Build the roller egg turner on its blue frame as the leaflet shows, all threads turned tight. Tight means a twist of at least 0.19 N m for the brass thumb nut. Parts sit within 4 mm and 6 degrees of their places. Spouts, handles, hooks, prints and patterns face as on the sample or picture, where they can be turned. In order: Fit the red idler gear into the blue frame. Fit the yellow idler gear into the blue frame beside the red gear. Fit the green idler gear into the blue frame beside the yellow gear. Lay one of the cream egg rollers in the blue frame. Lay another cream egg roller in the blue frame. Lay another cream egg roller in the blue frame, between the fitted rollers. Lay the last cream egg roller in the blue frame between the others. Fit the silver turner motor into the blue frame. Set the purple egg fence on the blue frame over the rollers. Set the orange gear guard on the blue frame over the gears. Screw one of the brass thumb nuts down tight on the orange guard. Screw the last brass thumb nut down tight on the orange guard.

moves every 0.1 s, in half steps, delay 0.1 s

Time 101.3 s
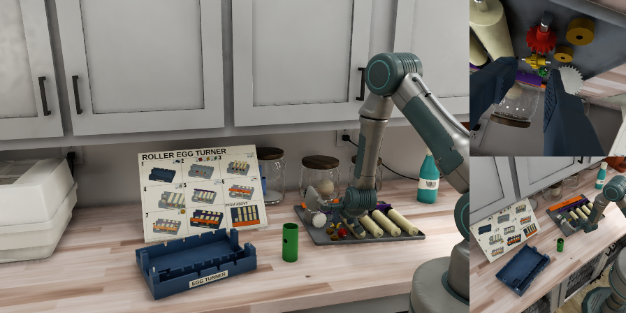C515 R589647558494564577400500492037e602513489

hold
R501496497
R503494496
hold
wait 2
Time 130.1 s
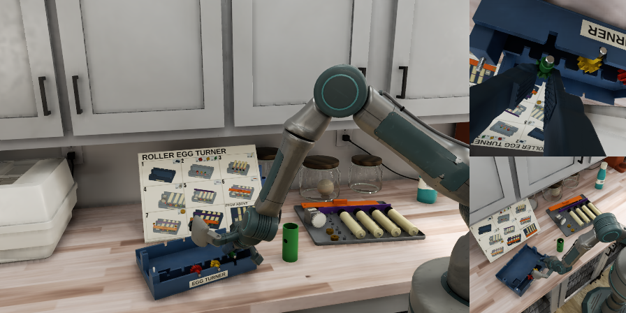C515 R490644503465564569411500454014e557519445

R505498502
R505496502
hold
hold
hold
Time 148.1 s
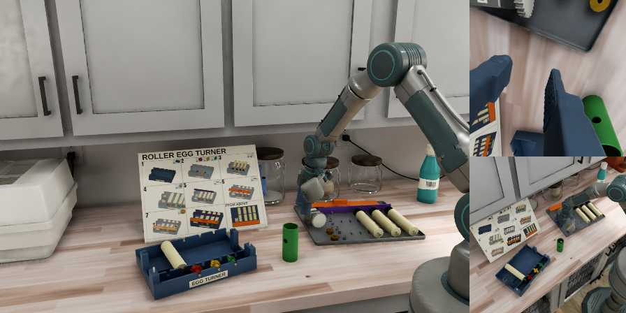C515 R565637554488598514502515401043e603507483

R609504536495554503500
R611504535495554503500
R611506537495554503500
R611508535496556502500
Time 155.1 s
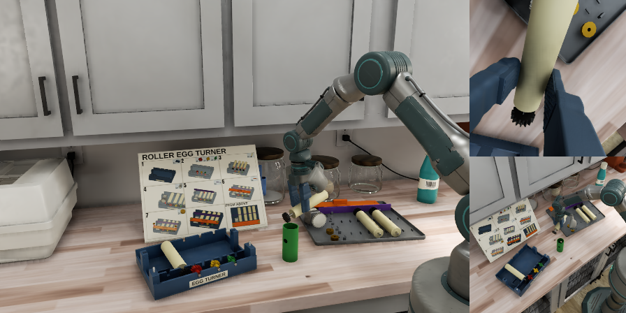C515 R553633547512599502564494423034e590513482

R396492451487432495500
R396492451488430497500
R399496452486430498500
R398496450486432498500
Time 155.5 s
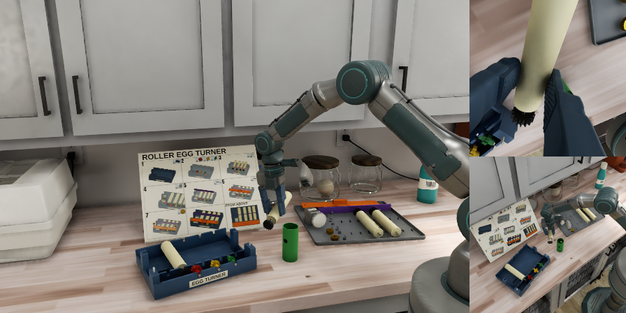C515 R531632538515599500592486465034e578519478

R398498450486432498500
R398498450484430499500
R400500451484430499500
R407510456485436501500
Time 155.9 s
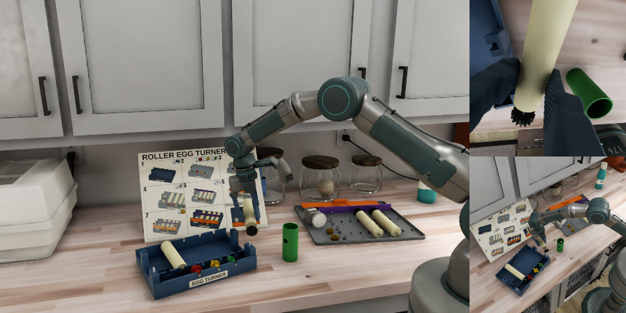C515 R509632528519598497597482515034e566530475

R421524461487446500500
R447542473489462501500
R471554485495478503500
R490548494
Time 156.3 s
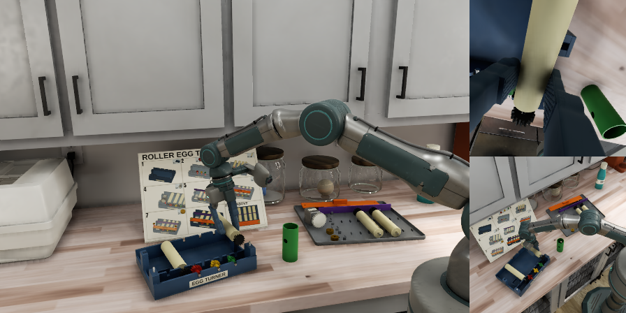C515 R496641522520598495588484544034e557543474

R501530497501498502500
R504512498
hold
hold
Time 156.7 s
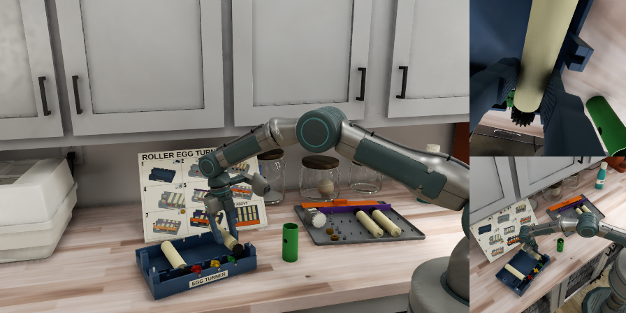C515 R495645522520598495588484545034e556545474

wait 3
R507496501
R508498503
hold
R504496500
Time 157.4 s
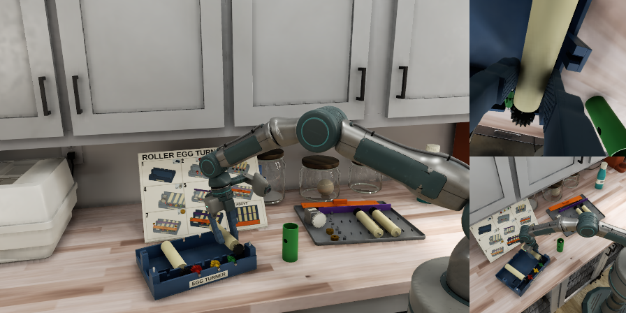C515 R496646522520598495588484545034e556545474

hold
hold
R504500498
R504506498
R504512498
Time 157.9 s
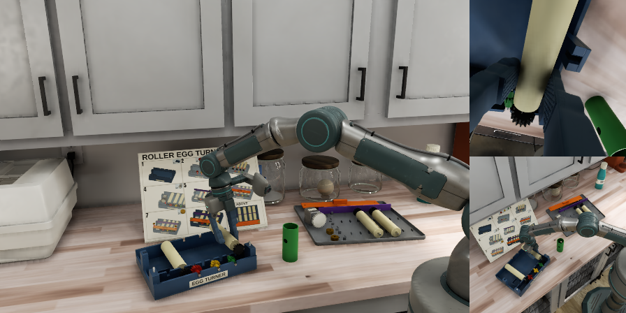C515 R496646522520598495588484545034e556546474

R504512498501498502500
R504512500
R504512500
R504514500
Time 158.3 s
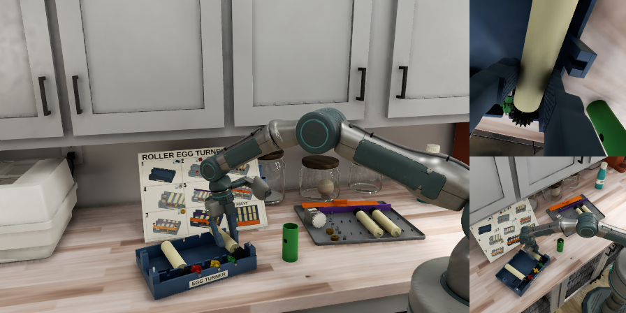C515 R496649522519598496588485546034e555547475

R504514498
R504510498
R504510498
R502506499
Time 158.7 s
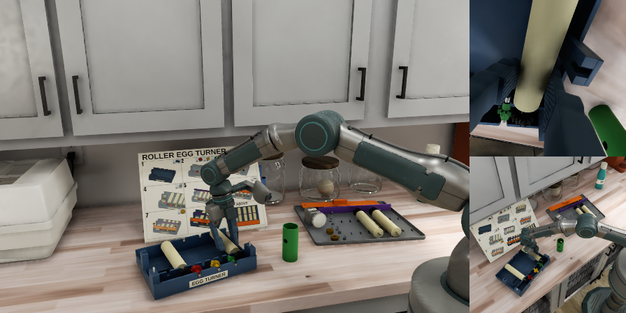C515 R496653522519598496588485546034e555548475

hold
hold
R504498498500500500510
R504498498500500500505
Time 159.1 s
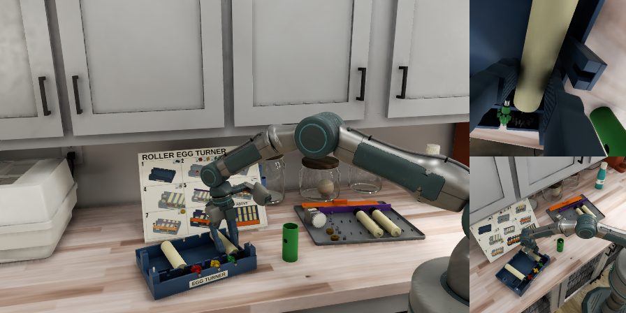C515 R496653522519598496588485546034e555549475

hold
hold
hold
R504490498
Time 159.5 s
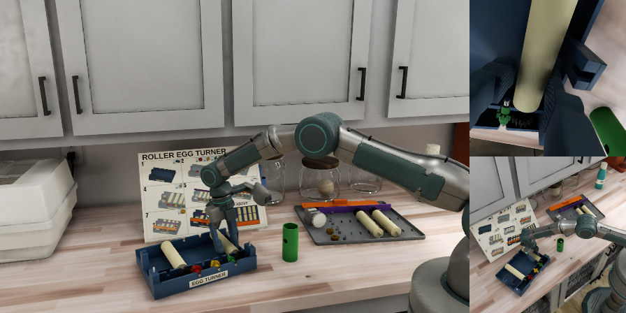C515 R496654522519598496588485545039e555549475

R504480498
R506462499
R509444500500502500500
R526440507503516501500
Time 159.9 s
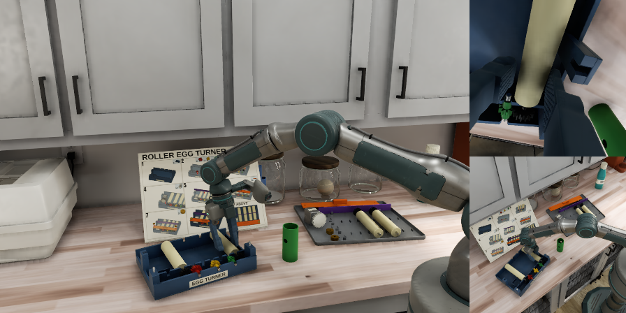C515 R496649522519598496588485545039e556545474

R554454514506536499500
R580466523509552500500
R595468530509564500500
R603468532511570499500
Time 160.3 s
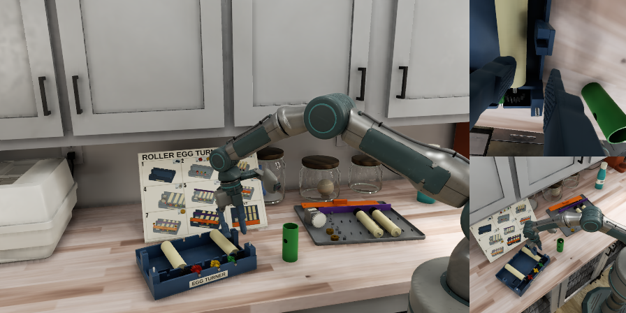C515 R505641525518598496596483524039e562535475

R607468532511574499505
R606470531511574499500
R607472532508574498500
R607478532507574496500
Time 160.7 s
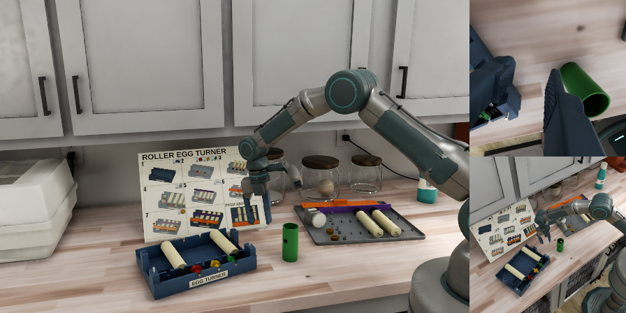C515 R529634532514599494593484466044e579519478

R608480534507576496500
R607484532509576496500
R609486532507576496500
R609492532507576496500
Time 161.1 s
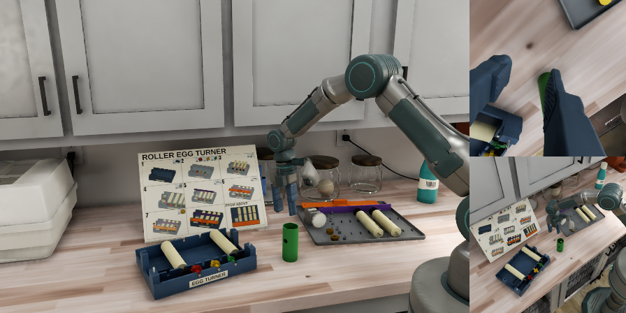C515 R551631539512599492561486422044e591512481

R610496533507576496500
R608500534507576496500
R607504532506576495500
R607508532505576496500
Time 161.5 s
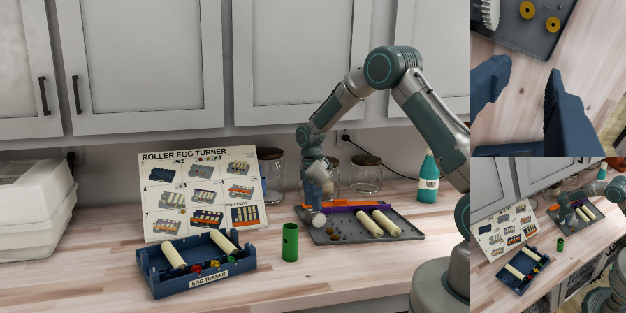C515 R574631546509599491510490401044e604509484

R604514531505576496500
R604518531505576496500
R604520531504574494500
R604522531504574494500
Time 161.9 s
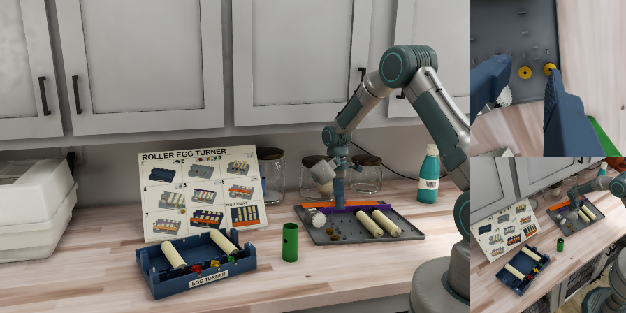C515 R596634553506599489456493411044e615510490

R603526532504574494500
R600530531504574494500
R599530530504572494500
R594530528501568493500
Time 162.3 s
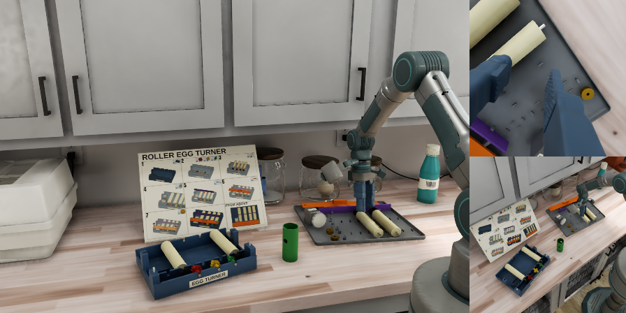C515 R617641560503599487416496446044e626515496

R586526525501562493500
R567528519502550495500
R551532513503536496500
R530532507501520497500
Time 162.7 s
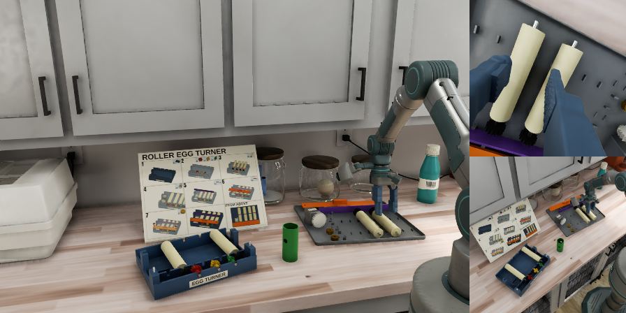C515 R634647565501599486401499485044e634521502

R512528503501510497500
R502516499
hold
R500498496
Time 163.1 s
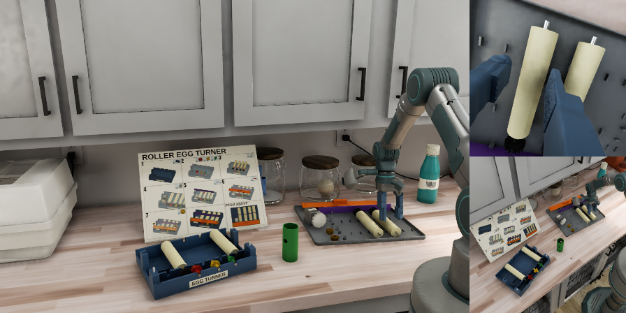C515 R637653566501599486400500492044e635524504

hold
hold
hold
hold
R496496495
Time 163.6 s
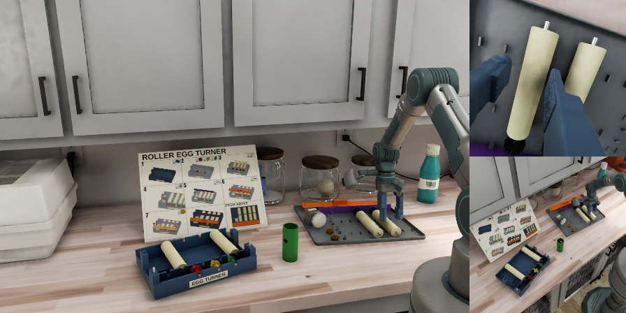C515 R637653566501599487400500492044e635524504

R493496495
hold
R498498496
hold
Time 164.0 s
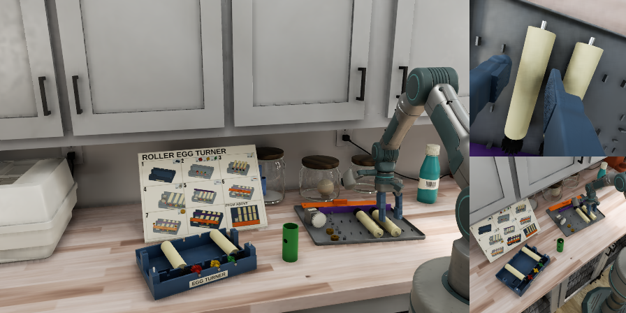C515 R636653566501599487400500492044e635523503

hold
R500502496
R501508497
R501518497
R501524497
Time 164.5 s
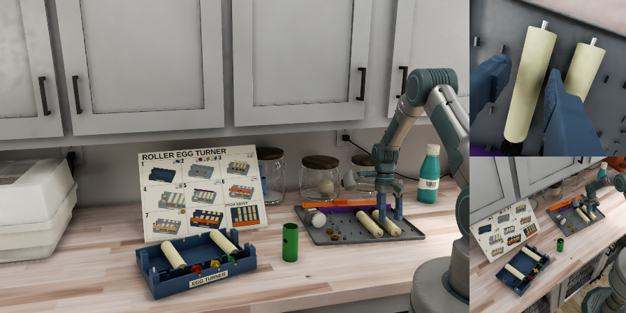C515 R636654566501599487400500492044e635524504

R503522496
R503514496
R504504498
hold
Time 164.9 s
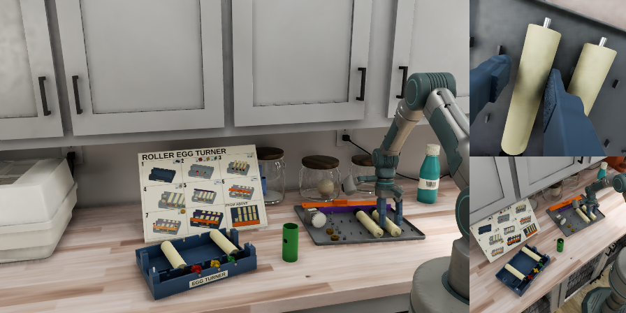C515 R637659566501599487400500492044e635527506

hold
R498496496500500500460
R498498496500500500460
R498498496500500500460
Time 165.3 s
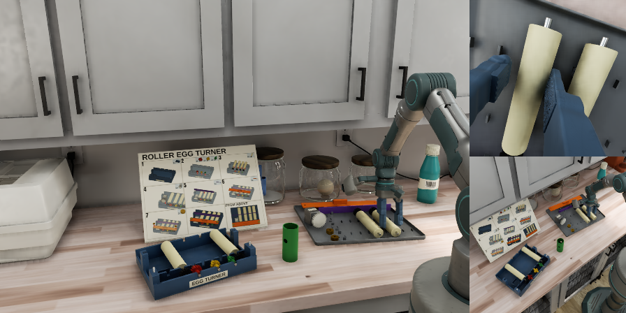C515 R637659566501599487400500492044e635527506

hold
R501496497500500500465
hold
hold
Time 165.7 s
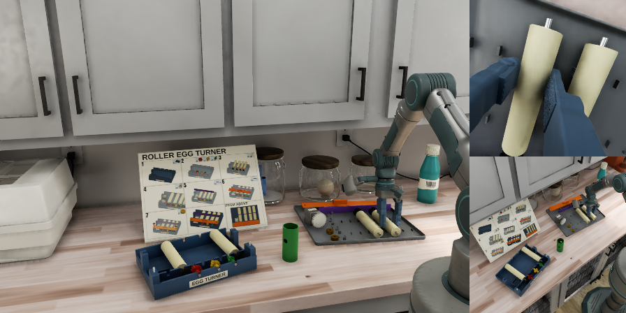C515 R637659566501599486400500492034e635527506

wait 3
R498486496
R498474496
R494452496502496499500
R486438494501490502500
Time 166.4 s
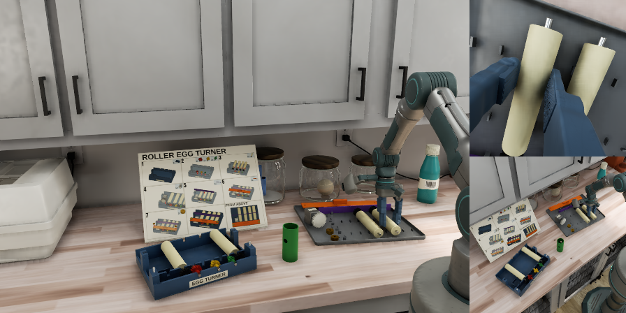C515 R637656566501599486400500492034e635526505

R460436486502474504500
R432446480503458505500
R410456475504444505500
R398462474504438505500
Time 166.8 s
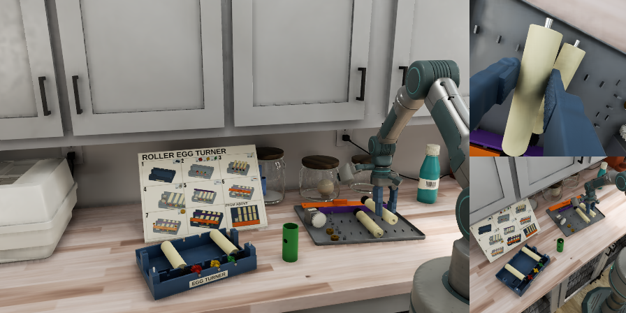C515 R627644564502599489405498469034e628516497

R395464471505434506500
R395466471504432507500
R395468471503432505500
R393470472504434503500
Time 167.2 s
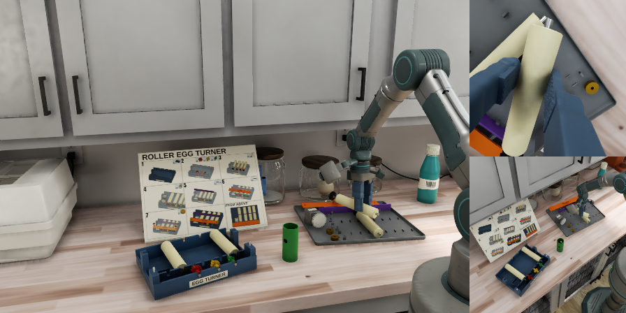C515 R605637559503600494430497428034e617510490

R393472472504432503500
R392474470504432503500
R392478470504432503500
R390480471504432503500
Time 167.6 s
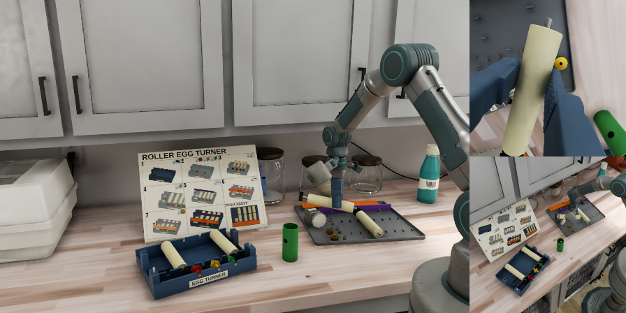C515 R583632554504600498473499404034e607508484

R391484473503430501500
R391488473504430498500
R391492473504430498500
R392494470504430498500
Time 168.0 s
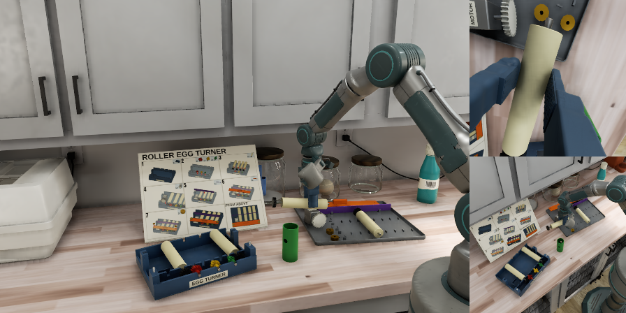C515 R559630549505600503523502403034e595509480

R392498470504430498500
R392500470503430496500
R391506473503430496500
R392508475504432494500
